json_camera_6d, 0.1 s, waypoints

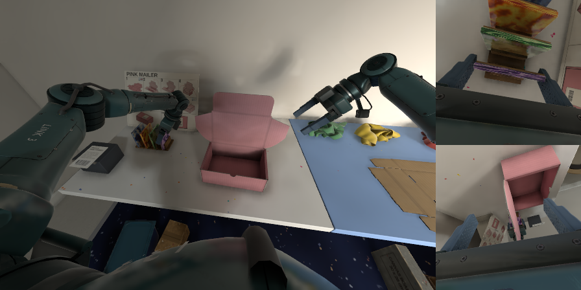R 284 -81 495, -61 53 59, -20 62 -76, 108. L -259 -50 690, -52 58 63, 14 -67 73, 98. Base. Head 13 42. Camera 495, 0 -74 -67
{"right": {"position": [0.284, -0.081, 0.495], "rotation": [0.767, 0.581, 0.272, -0.197, 0.617, -0.762], "gripper": 0.108}, "left": {"position": [-0.259, -0.050, 0.690], "rotation": [-0.841, -0.468, -0.271, 0.137, -0.670, 0.730], "gripper": 0.098}, "base": [0.000, 0.000, 0.000], "head": [0.228, 0.734]}

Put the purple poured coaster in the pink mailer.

{"right": {"position": [0.284, -0.081, 0.495], "rotation": [0.766, 0.584, 0.271, -0.199, 0.615, -0.763], "gripper": 0.108}, "left": {"position": [-0.259, -0.050, 0.691], "rotation": [-0.840, -0.469, -0.272, 0.137, -0.669, 0.730], "gripper": 0.084}, "base": [0.000, 0.000, 0.000], "head": [0.231, 0.732]}
